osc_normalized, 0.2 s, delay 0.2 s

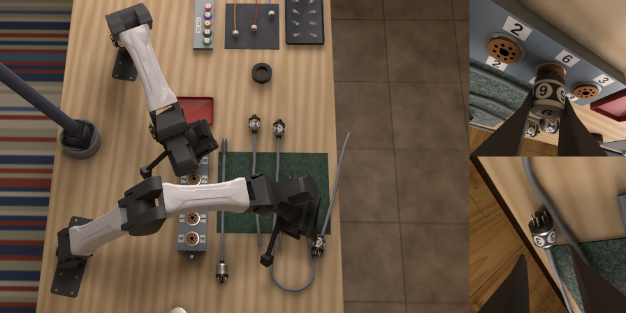R 619 -163 864, 55 3 -84, -83 13 -54, 45. L 308 -1 859, 39 26 -88, -56 83 0, 30. Camera 523 -541 2390, -7 34 -94, 98 19 0

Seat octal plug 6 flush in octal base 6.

[0.000, 0.000, 0.000, 0.000, 0.000, 0.000, -0.21, 0.000, 0.000, -0.012, 0.000, 0.000, 0.000, 0.46]
